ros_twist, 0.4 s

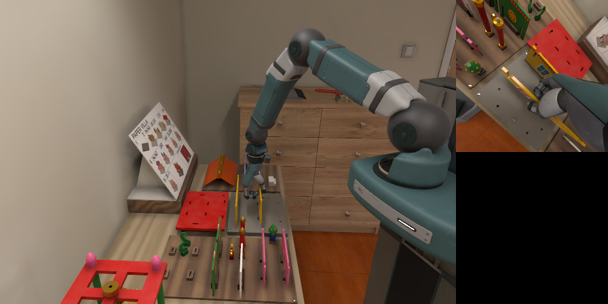R 179 -459 95, -57 21 -80, 75 -27 -60, 0, tips 18 57 116, 22 64 94, 5 67 99. Base. Camera 642 480 745, -30 -86 -42, -94 33 -1

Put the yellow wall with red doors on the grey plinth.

twist: {linear: {x: 0.003, y: -0.001, z: -0.016}, angular: {x: 0.00, y: 0.00, z: -0.03}}
gripper: {position: 0.000}
thumb: {thumb_x: 0.000, thumb_y: 0.000, thumb_z: 0.000}
index: {index_x: 0.000, index_y: 0.000, index_z: 0.000}
middle: {middle_x: 0.000, middle_y: 0.000, middle_z: 0.000}
cmd_vel: {linear: {x: 0.000, y: 0.000}, angular: {z: 0.000}}
